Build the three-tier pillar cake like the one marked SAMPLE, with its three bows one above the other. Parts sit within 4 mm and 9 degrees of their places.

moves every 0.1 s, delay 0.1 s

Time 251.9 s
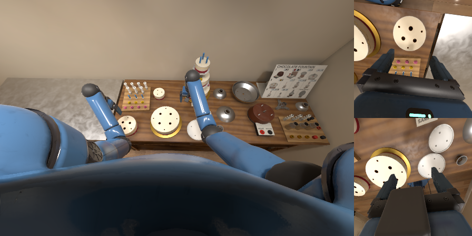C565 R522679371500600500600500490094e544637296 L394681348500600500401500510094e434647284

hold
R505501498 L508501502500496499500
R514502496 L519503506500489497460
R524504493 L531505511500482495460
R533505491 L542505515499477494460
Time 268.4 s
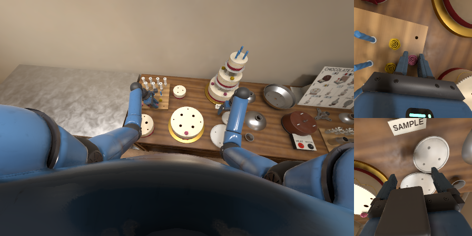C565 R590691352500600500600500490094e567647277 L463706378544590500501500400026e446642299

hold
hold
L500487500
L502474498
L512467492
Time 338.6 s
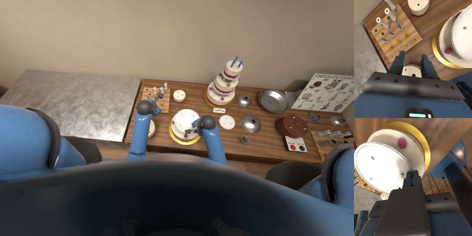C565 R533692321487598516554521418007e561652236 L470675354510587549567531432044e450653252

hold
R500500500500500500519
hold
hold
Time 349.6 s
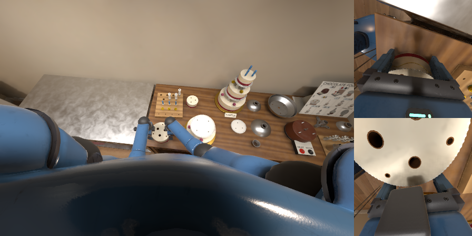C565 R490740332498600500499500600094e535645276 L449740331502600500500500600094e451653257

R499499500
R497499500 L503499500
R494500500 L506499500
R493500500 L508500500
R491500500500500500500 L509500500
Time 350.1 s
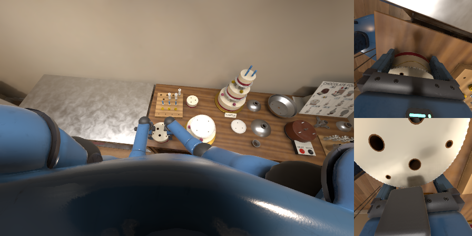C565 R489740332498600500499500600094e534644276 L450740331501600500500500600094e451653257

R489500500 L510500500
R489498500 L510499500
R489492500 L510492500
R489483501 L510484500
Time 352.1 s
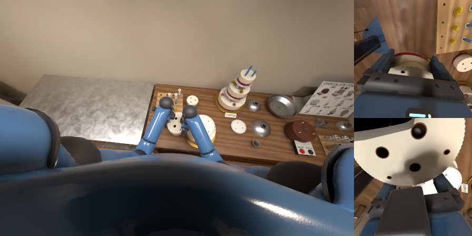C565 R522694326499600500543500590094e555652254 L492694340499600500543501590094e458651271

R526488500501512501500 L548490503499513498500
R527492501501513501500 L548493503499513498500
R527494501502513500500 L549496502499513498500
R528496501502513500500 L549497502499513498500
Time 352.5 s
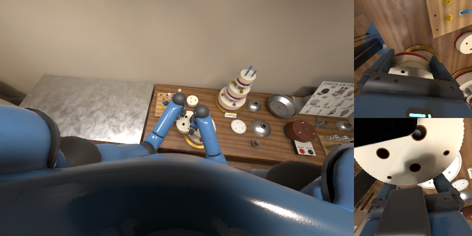C565 R536691325499600500559501581094e557653249 L510691344499600499559501581094e467648280

R528496502502513500500 L548497502499513498500
R528496502502513500500 L548497502499513498500
R529497503502513500500 L548499501499513498500
R528499503502512500500 L546500500499513499500
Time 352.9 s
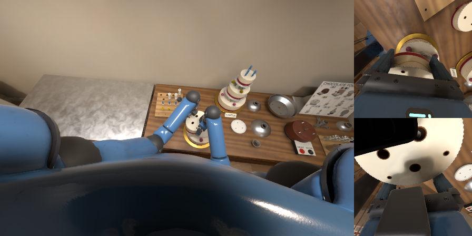C565 R550691323500600500574500568094e558653246 L528691347500600500574500568094e478643288

R521504503502509501500 L537505498499510499500
R512508504502506500500 L526509496498507498500
R504505505501503500500 L514507495
hold
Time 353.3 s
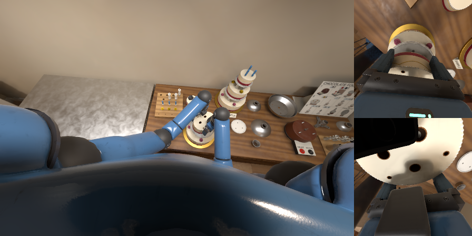C565 R559694323499600500581500559094e557653244 L540694349500600500581500558094e484639291

L504498494
L504497494499501499500
hold
hold
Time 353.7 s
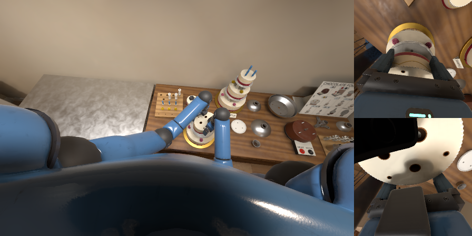C565 R560695323500600500582500558094e558653245 L541695349500600500582500558094e485638292

hold
hold
hold
hold
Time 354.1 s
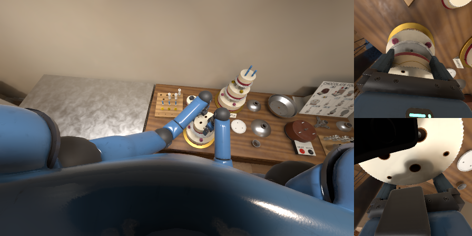C565 R559695323500600500582500558094e558653245 L541695349500600500582500558094e485638292

hold
hold
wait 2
R498502505502499500500 L504503493499499499500
R499506505502498500500 L504507493
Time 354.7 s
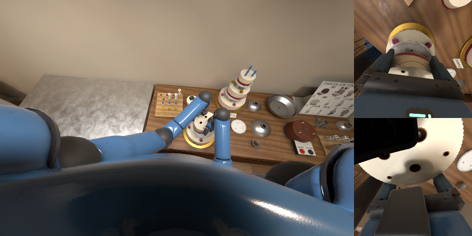C565 R559695323500600500581500558094e558653244 L541695349500600500581500558094e485638292

R498507505 L504509493498499499500
R498506505 L504508493
R498505505 L503506494
R497504505502500501500 L503505494
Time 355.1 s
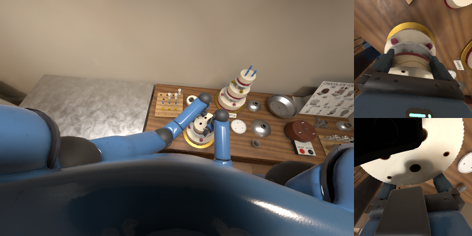C565 R560699323500600500580500559094e558653244 L541699348500600500580500559094e485638292

hold
L503502494
hold
hold
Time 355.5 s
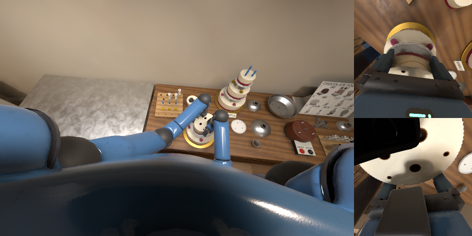C565 R560700323500600500580500559094e558653244 L541700349500600500580500559094e485638292

R500500501 L500501499
R503499496 L497500503
R506497492 L494499508
R508497490 L493497510
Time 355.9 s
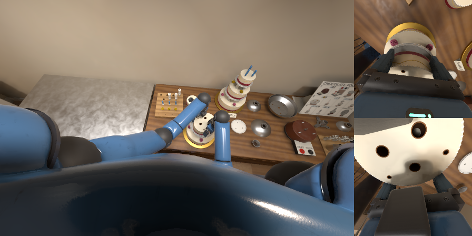C565 R561700322499600501580500559094e558653243 L540700350501600499581500559094e485638292

R507497490 L493497509
R506497490 L493497508
R506497491 L493497508
R506498492 L494497508
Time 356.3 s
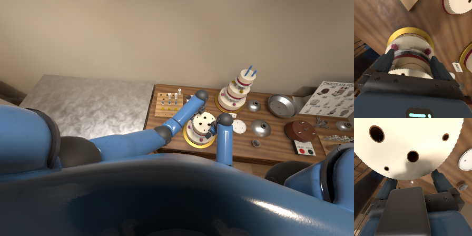C565 R564698317499600502580500559094e557652238 L537699354501600498581500559094e484637295

R503499495 L497498505
hold
hold
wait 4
R502498500 L493498503500491499500
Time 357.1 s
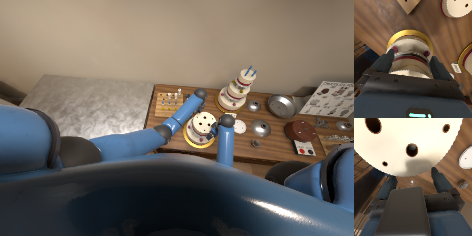C565 R565698316499600502580500559094e557652237 L536698355501600498581500559094e484637296

R503497500 L485495507500480497460
R503496499501500499500 L479494509500472496460
R503496499 L475493510499466495460
R504496499501500499500 L473492511498464494500
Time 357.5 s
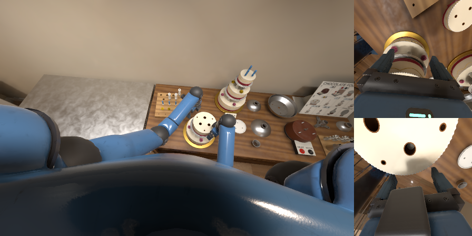C565 R566697316500600502580499559094e557652237 L531697358505600499562498578094e479639295

R505495499502500499500 L472492511497464494461
R505494499502500499500 L473492511496464495500
R506493499502500499500 L474492512496464495500
R507493499502500499500 L474492512495464494500
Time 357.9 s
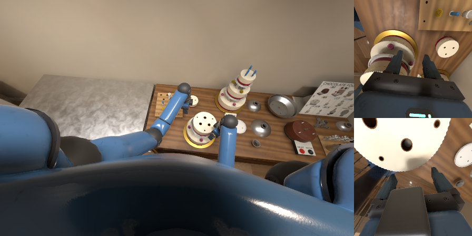C565 R568695316501600505580496559094e557652236 L519693363514599500512498599054e472643293

R508493498502500499500 L473491511494464494500
R507492498502500499500 L473491511493464494500
R507491499503500499500 L473492511493465494500
R508491499503500498500 L475493512492465494500
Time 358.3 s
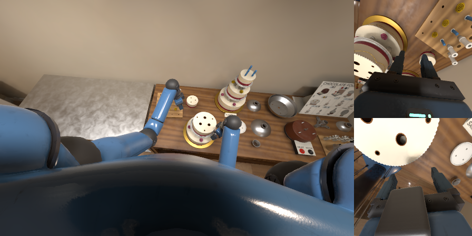C565 R572692315502600508580494559094e556652234 L507689368522597502458508590043e465644293

R508492499502500498500 L478493511491465493500
R509492499502500499500 L481493511490465493500
R509492499502500499500 L485494510490466493500
R508492498502500498500 L489495510489466493500
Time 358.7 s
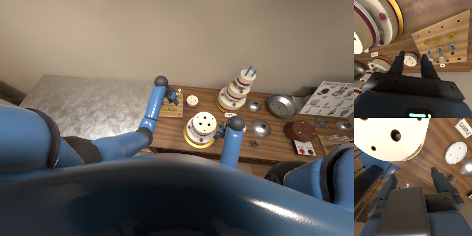C565 R575688315504599512580490559094e555652233 L497686373531595503420525554043e460644294

R508492498503500498500 L493496509488466493500
R508491498503500499500 L498497509487466493500
R508491499502500499500 L502499508486466493500
R508491499502500499500 L504499508486467493500
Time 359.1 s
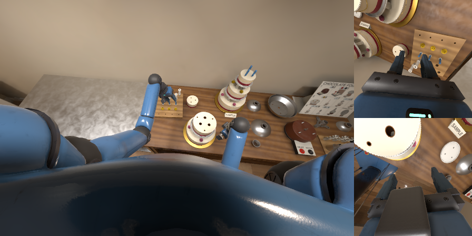C565 R579684314506598516580485558094e554652232 L494685378540591505409541495043e457643297

R508492499502500499500 L506499508486468493500
R508493499502500499500 L506499508484468492500
R507493499502500498500 L506498508484467492500
R506493499502500498500 L505499508483468492500
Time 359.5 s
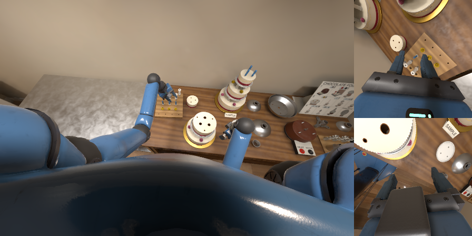C565 R583681314508598519579482558094e553652232 L496684381548587506429543444043e457642299

R505493499502500499500 L505499508482469492500
R505494499502500499500 L506499508482469492500
R505496499 L506499508481469491500
R504497499501500500500 L506499507480470491500
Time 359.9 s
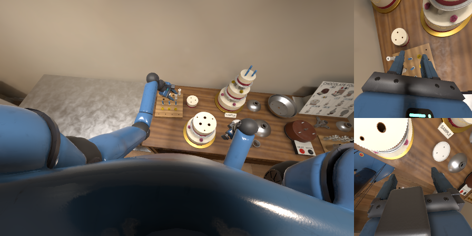C565 R585678313510597522579479558094e552651232 L499684385555583508470529409043e456641301

R503496500501500500500 L505498507481472492500
R502497500501500499500 L504498506484477493500
R502497500 L503499505488483495500
L502499503493491497500
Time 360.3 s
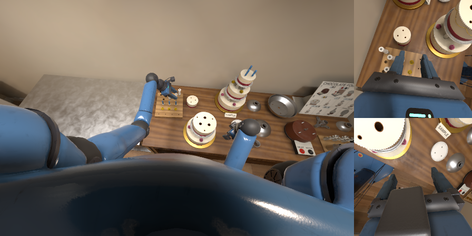C565 R586677313510597523579478557094e552651232 L501684387561579509506506400043e456640303

hold
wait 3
L500500499
hold
hold
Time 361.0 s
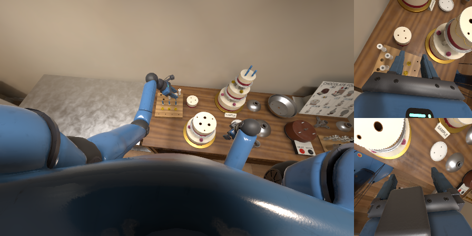C565 R587676313510597523579478557094e552651232 L501684388563577509514500401043e456640303

hold
R500502499 L500501499
R500507499e499507499 L500506499e500507499
R500513500e500515500 L500514500e500515499
R500519500e500520500 L500520500e500520500
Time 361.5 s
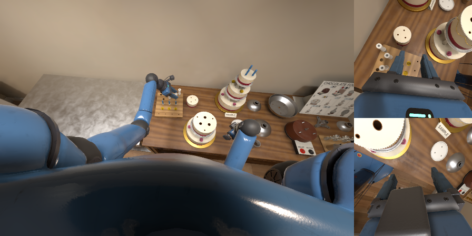C565 R587677313510597523579478557094e552651232 L501684388563577509514500401043e456640303

R500524501e499520498 L500524501e500521500
R500525500e499520498 L500524501e500521500
R500522500e499520499 L500522500e500521499
R500520499e500520500 L500520499e500521499
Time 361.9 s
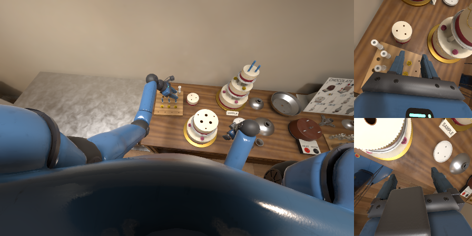C565 R587678313510597523579478557094e552650231 L501685388563577509514500401043e456639303

R500519499e500520500 L500520499e500521499
R500519500e500520500 L500519500e500520500
R500520500e500520500 L500520500e500520500
R500520500e500520500 L500519500e500520500
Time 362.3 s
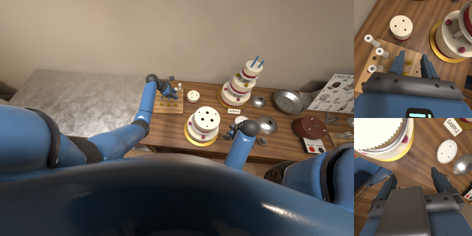C565 R587678313510597523579478557094e552651231 L501685388563577509514500401043e456640303

R500519500e500520500 L500519500e500520499
R500518500e500520500 L500518500e500520500
R500515500e501520502 L500515500e500520500
R500509500e501516502 L500509500e500516500
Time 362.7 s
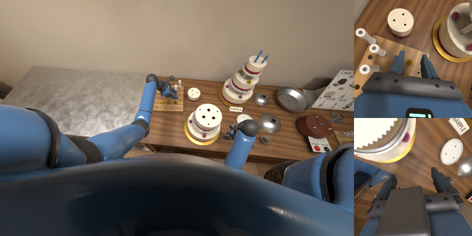C565 R587678313510597523579478557094e552650231 L501685388563577509514500401043e456639303

hold
hold
hold
hold
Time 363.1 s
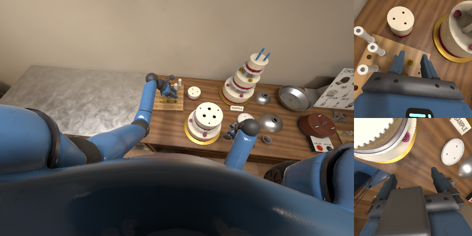C565 R587676313510597523579478557094e552651232 L501684388563577509514500401043e456640303

hold
L500500500
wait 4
L499513500500499501500
L499527500
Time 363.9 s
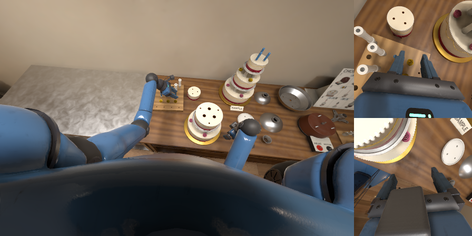C565 R587676313510597523579478557094e552652232 L501684388563577509514500401043e456640303

L499537500
L499540500
L499533500
L500523500501500500477
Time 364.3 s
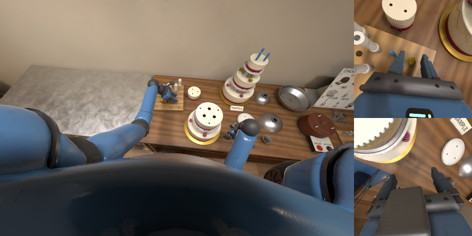C565 R587676313510597523579478557094e552651232 L501700388562578509514499401043e456639305

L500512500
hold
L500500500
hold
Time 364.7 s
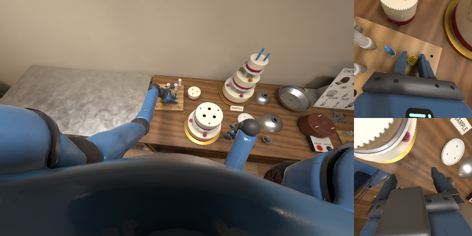C565 R587676313510597523579478557094e552652232 L501705388562578509514500401025e456639306

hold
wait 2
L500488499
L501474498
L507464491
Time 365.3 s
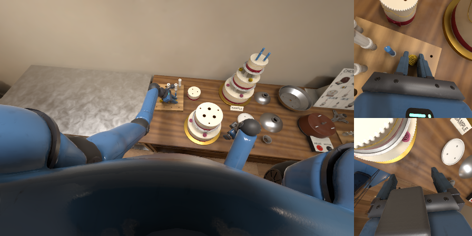C565 R587676313510597523579478557094e552651232 L501701388562578510515501401025e456640303

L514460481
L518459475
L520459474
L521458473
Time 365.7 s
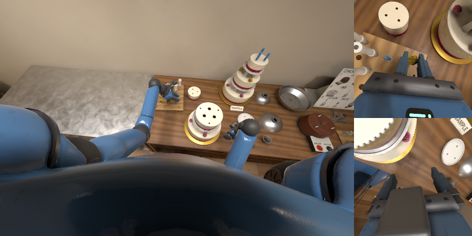C565 R587676313510597523579478557094e552651232 L506686381562578510515501401025e457644296

L520459473
L520459473
L521459473
L521459472
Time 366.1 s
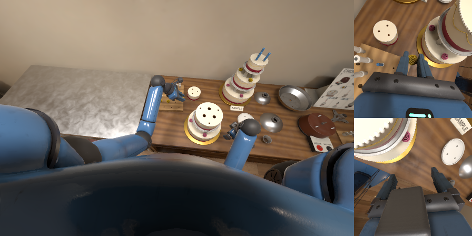C565 R587676313510597523579478557094e552651232 L515666368562578510515501401025e460646289

L521460472
L523465469
L526470466
L528479462
